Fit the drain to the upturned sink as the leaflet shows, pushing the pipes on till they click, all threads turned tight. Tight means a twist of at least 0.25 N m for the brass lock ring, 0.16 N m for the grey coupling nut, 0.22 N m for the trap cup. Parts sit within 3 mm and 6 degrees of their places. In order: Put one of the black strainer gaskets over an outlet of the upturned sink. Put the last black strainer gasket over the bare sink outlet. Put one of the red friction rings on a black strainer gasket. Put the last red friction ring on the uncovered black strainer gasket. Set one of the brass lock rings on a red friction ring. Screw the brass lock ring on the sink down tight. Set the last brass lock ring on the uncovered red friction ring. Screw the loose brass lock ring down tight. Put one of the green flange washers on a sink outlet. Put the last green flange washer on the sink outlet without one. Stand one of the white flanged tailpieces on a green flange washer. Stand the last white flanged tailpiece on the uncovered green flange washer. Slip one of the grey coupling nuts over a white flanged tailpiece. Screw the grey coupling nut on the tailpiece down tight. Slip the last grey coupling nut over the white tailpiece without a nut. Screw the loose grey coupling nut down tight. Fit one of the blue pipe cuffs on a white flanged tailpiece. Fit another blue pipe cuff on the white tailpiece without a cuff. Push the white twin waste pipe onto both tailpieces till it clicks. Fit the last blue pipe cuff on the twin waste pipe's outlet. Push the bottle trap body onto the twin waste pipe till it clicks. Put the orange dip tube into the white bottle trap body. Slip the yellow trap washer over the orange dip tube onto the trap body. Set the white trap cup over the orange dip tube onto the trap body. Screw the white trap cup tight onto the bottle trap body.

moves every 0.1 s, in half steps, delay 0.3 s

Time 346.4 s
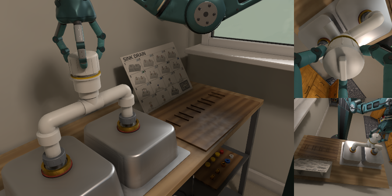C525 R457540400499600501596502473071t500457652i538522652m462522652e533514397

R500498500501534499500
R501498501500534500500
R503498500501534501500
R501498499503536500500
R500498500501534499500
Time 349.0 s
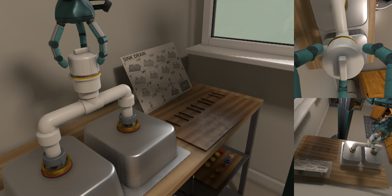C525 R457540400501600502516502401085t500449652i544525652m456525652e525486390

R501498501500472500500
R500498500500470500500
R500498500500468500500
R500498500500466500500
R500496500500466500500
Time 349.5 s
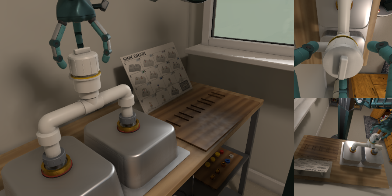C525 R457539400501600502536501407104t500440652i552530652m448530652e527497391

R501498501499466499500
R501498501497466500500
R500498500499466501500
R500498500500466500500
R500496500500466500500
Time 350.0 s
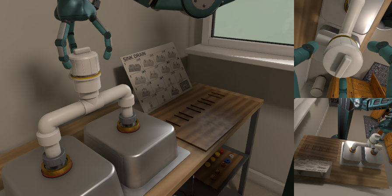C525 R457539400501600501564500423104t500440652i552530652m448530652e529505392

R500498500499468501500
R501498499497470500500
R500498500499472499500
R501498501500474500500
R501498501500478500500
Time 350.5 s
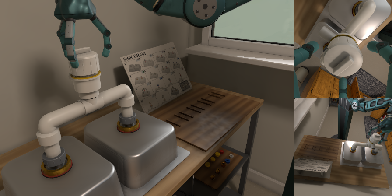C525 R457538400500600501585500447104t500440652i552530652m448530652e531510395

R500498500500488500500
hold
hold
R518500508
R538500517
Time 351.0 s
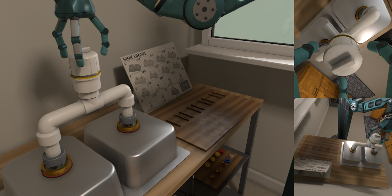C525 R457538400500600501593500464104t500440652i552530652m448530652e531512397

R552502523
R560500523
R563500512499500499500
R564500495
R559500472t500504500
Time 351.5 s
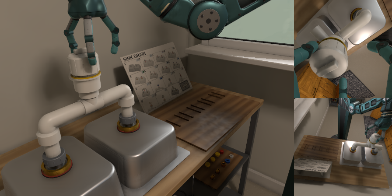C525 R466538403499600500593501463105t500438652i552530652m448530652e535518398

R550500453t500505500
R530500439t500504500
R509500431t500501501
R484502433
R465502442t500498500
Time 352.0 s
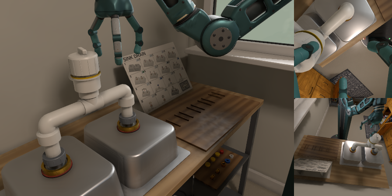C525 R481538399500600500593500463103t500442652i552530652m448530652e542528397

R452500460t500496500
R443500477t500494500
R436500499t500493500
R438500522t500493500
R448500544t500494499
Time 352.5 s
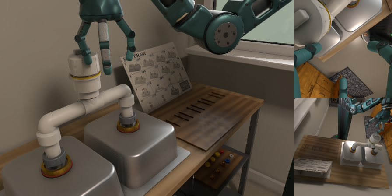C525 R475538384501600500593499464100t500445653i552530652m448530652e540524388

R463500560
R485500566
R506498568
R526498560
R542500545t500503501
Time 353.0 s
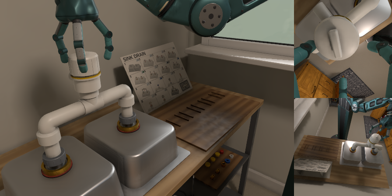C525 R461538392501600500593499464106t500436652i552530652m448530652e534515392

R554502526
R562502508t500505501
R561500486
R555500465t500507500
R541500445t500506500
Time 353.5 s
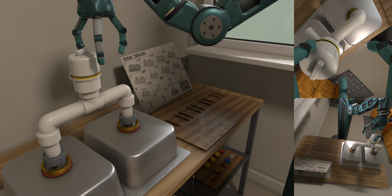C525 R471538405500600500593500463107t500435652i552530652m448530652e537522400

R522500433
R496500429
R475502436t500498500
R459500451t500497500
R447500467t500496500
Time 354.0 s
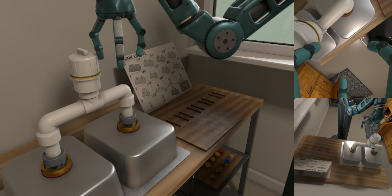C525 R482538393500600500593500463101t500444653i552530652m448530652e543529394

R439500491t500494500
R436500511t500493499
R442500532t500493499
R453500549t500494499
R473500564t500496500
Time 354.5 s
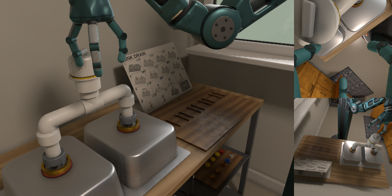C525 R470538383501600500593499464101t500444653i552530652m448530652e538521387

R495498568
R518498563t500500501
R535500552t500502500
R550502535t500504500
R559500519t500505500
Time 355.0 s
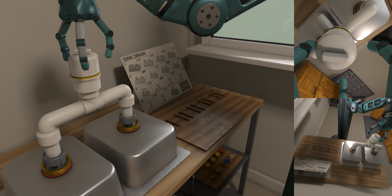C525 R462538398500600500593500464107t500435652i552530652m448530652e533515395

R562500496
R560500476t500506501
R549500453t500506501
R533500439t500505500
R508500429t500502500
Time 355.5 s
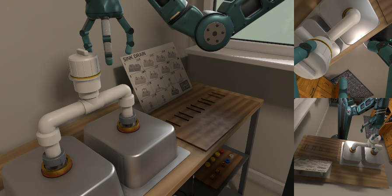C525 R476539404500600500593500463106t500437652i552530652m448530652e540525399

R485502432
R466502444t500497500
R453500456
R443500477t500494500
R438500498t500493500
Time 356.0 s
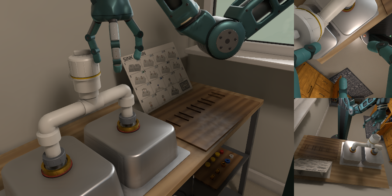C525 R480539388500600500593500463101t500445653i552530652m448530652e543528391

R438500522t500493500
R445500541t500494499
R459500555t500495499
R470500561t500497500
R478498556t500500501
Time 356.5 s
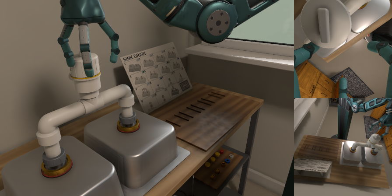C525 R465539385501600500593499464104t500440653i552530652m448530652e536518388

R484498545t500503500
R491500522t500503500
Rt500502500
hold
hold
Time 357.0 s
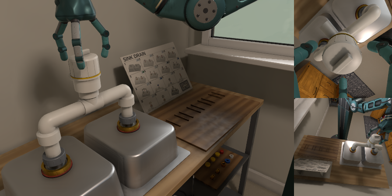C525 R458539400501600500593499463105t500438652i552530652m448530652e532512396

R520500509
R538500520
R553502524
R560500523
R563500512t500501500
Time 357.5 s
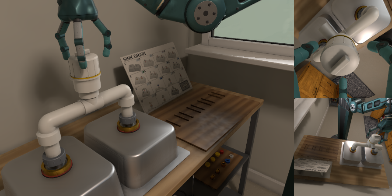C525 R460539401500600500593500464104t500439653i552530652m448530652e533514397

R567500495
R560500474t500504500
R548500452t500505500
R529500437t500504500
R508500429
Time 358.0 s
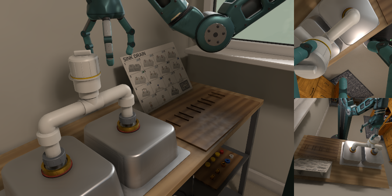C525 R476539404499600500593500463106t500437652i552530652m448530652e540526399

R489500430
R475500436t500498500
R459500451t500497500
R450500467
R442500488
